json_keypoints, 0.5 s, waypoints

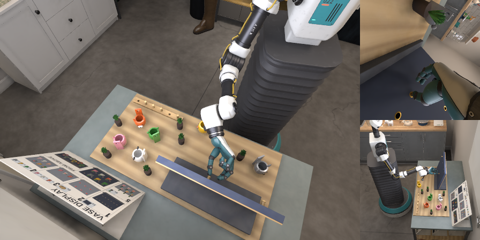R 618 -292 141, 94 -25 -24, 19 95 -24, 26, tips 15 26 125, 24 67 126, 6 67 125, -10 41 66, -22 40 59. Base. Camera 856 -375 914, -49 -10 -86, -19 98 -1
{"arm": {"points": [505.2, -262.9, 169.5, 613.6, -314.1, 146.0, 622.1, -270.5, 135.1], "thumb": [15.3, 26.4, 124.8], "index": [23.6, 66.8, 125.5], "middle": [6.3, 67.3, 125.3], "ring": [-9.8, 40.6, 65.7], "little": [-21.7, 39.5, 59.2]}, "base": [0.0, 0.0, 0.000]}

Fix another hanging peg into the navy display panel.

{"arm": {"points": [505.4, -259.8, 169.6, 613.8, -310.9, 146.1, 622.4, -267.4, 135.3], "thumb": [15.3, 25.9, 124.5], "index": [23.6, 66.9, 125.5], "middle": [6.3, 67.5, 125.3], "ring": [-9.8, 40.6, 65.9], "little": [-21.4, 39.6, 58.7]}, "base": [0.0, -0.1, 0.000]}
